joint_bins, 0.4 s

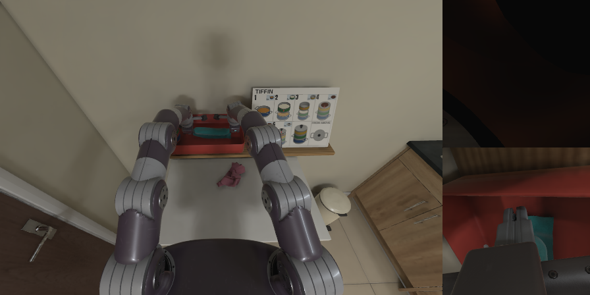R joints -13 64 0 48 -11 43 108, 712 -68 394, 44 -3 -90, -90 -3 -44, 3. L joints -2 58 8 52 -3 37 96, 709 169 384, 43 1 -90, 90 3 43, 7. Torso joints 889. Base. Head 0 48. Camera 25 0 1013, 67 0 -75, 0 -100 0

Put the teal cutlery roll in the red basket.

127 150 121 101 114 125 138 2 129 144 124 111 127 115 128 13 128 128 128 128 128 128
